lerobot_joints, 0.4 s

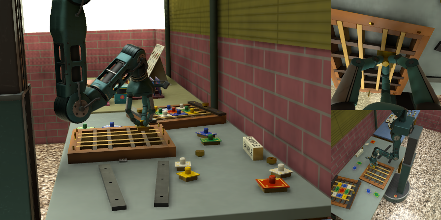R joints -31 -9 137 22 -93 152, 289 172 98, 1 0 -100, -38 -92 -1, 13, tips 0 -15 151, 13 7 151, -13 7 151. Torso joints 702. Base. Camera 104 -1409 438, 16 97 -19, 98 -17 -3
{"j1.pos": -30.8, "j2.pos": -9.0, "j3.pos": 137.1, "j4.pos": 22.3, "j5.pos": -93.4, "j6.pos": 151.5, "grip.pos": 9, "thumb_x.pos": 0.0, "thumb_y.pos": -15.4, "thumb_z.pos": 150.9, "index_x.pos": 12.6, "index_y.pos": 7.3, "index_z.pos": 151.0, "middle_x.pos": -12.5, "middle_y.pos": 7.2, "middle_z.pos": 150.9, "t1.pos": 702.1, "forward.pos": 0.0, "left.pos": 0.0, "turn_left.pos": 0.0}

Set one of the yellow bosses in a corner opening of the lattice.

{"j1.pos": -29.7, "j2.pos": -14.2, "j3.pos": 136.4, "j4.pos": 23.0, "j5.pos": -88.7, "j6.pos": 148.3, "grip.pos": 0, "thumb_x.pos": 0.0, "thumb_y.pos": -9.3, "thumb_z.pos": 148.4, "index_x.pos": 3.9, "index_y.pos": 2.1, "index_z.pos": 146.4, "middle_x.pos": -3.8, "middle_y.pos": 2.0, "middle_z.pos": 146.5, "t1.pos": 702.1, "forward.pos": -0.1, "left.pos": 0.0, "turn_left.pos": 0.0}
